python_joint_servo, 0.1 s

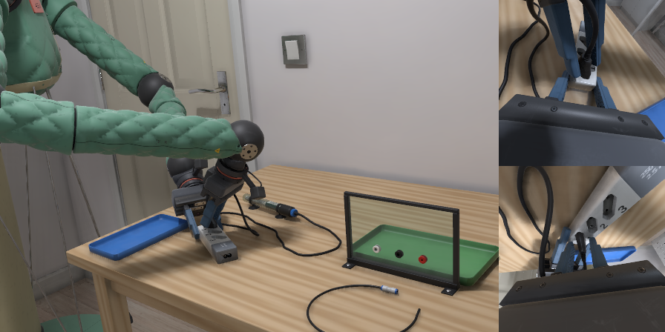R joints 11 63 -27 90 84 -97 46, 548 -593 52, -41 28 -87, -57 -82 1, 29. L joints 47 -14 -98 65 -147 21 20, 540 -579 18, 15 -83 -54, -98 -18 0, 45. Torso joints 857. Camera 502 -1774 494, 12 96 -27, 98 -15 -10
right.servo_j([0.184, 1.099, -0.474, 1.573, 1.461, -1.694, 0.807])
right.gripper.move(0.029)
left.servo_j([0.821, -0.240, -1.703, 1.140, -2.568, 0.366, 0.343])
left.gripper.move(0.045)
torso.move(0.857)

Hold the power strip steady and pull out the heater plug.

right.servo_j([0.180, 1.099, -0.471, 1.575, 1.464, -1.688, 0.804])
right.gripper.move(0.000)
left.servo_j([0.821, -0.240, -1.703, 1.141, -2.566, 0.367, 0.343])
left.gripper.move(0.035)
